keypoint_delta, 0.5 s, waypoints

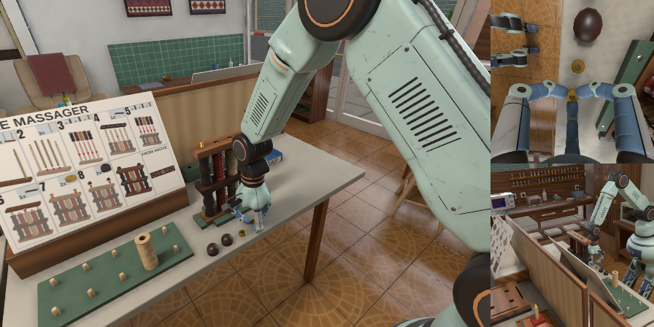R 13 523 514, 1 100 -2, -23 2 97, 15, tips 0 -16 131, 14 7 131, -13 8 130. Base. Camera 1360, -1 53 85, 100 2 0

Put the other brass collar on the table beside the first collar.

R501507499495500518501499489t500503499i496497497m504497497 B500500500
